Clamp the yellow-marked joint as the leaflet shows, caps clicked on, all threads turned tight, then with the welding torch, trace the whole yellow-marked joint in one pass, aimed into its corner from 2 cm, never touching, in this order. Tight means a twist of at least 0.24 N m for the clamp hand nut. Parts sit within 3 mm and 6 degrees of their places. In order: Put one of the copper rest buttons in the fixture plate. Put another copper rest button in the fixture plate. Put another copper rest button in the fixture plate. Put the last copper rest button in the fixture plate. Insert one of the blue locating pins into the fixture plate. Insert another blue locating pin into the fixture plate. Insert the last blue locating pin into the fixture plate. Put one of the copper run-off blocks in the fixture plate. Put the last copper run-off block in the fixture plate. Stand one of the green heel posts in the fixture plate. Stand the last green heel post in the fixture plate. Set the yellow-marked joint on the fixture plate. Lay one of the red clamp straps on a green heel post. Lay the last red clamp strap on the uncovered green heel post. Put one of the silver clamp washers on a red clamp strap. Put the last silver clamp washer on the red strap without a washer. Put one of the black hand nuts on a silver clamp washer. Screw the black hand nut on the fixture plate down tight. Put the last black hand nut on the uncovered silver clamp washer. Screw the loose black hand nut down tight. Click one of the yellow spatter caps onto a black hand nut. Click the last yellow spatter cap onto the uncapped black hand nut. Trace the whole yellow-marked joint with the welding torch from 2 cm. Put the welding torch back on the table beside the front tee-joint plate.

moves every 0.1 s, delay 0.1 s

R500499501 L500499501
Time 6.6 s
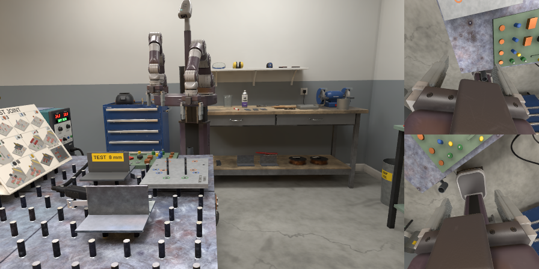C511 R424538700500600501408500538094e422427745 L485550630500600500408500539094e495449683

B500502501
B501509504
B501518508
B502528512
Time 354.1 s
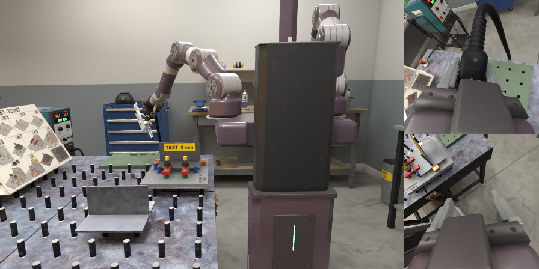C511 R591535592438571533547500588080e620440530 L420540646450550571582553520049e480467560

L467495472495490492500
L471498466495490491500
L476501459495490490500
L480503453494490490500
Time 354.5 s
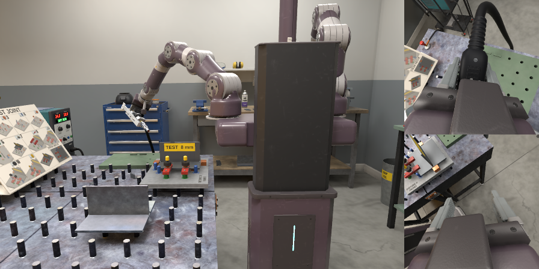C511 R591535592438571533547500588080e620440530 L405541635448562559585545528049e474467556

L482504448494489490500
L483505447494489490500
L483506446494488489500
L482506446494488489500
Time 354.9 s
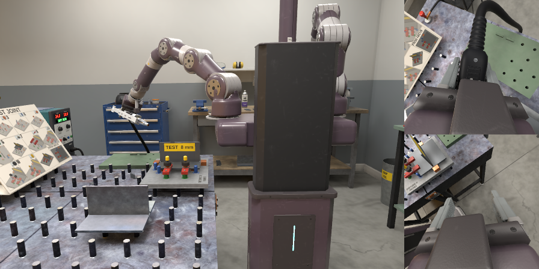C511 R591535592438571533547500588080e620440530 L396545616450574545586535537049e469464549

L481505445495488490500
L482506444495487490500
L483506443494486489500
L482506442494486489500
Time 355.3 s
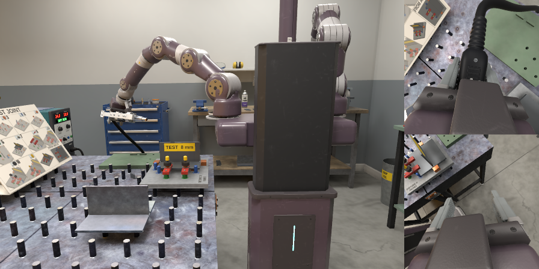C511 R591535592438571533547500588080e620440530 L388549594456584532584526548049e463465542

L482506442494486490500
L483506442495486490500
L486506442495486490500
L490507441496486491500
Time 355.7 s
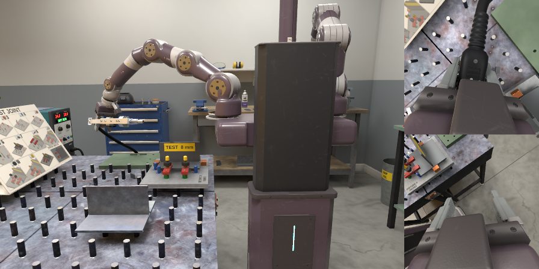C511 R591535592438571533547500588080e620440530 L380554572465592518577517561049e456469534

L496509441496486492500
L502510441497486493500
L506511442498487493500
L508515442498486493500
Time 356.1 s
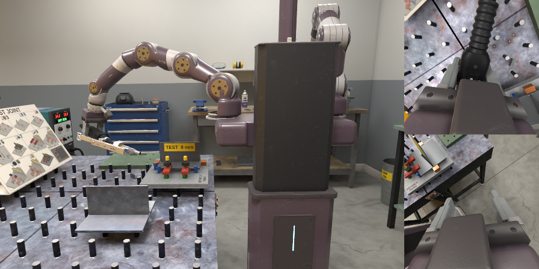C511 R591535592438571533547500588080e620440530 L376560548474596509568512572050e451472524

L508511442498486493500
L508510442498487493500
L507508443499487493500
L507511444501487493500
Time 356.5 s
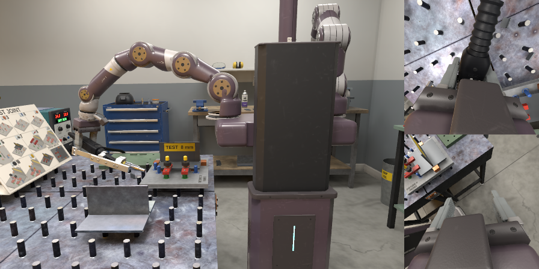C511 R591535592438571533547500588080e620440530 L378567525482598502557508582050e448473514

L506512450502488494500
L505516459502490495500
L504521472502492496500
L503525485502494498500
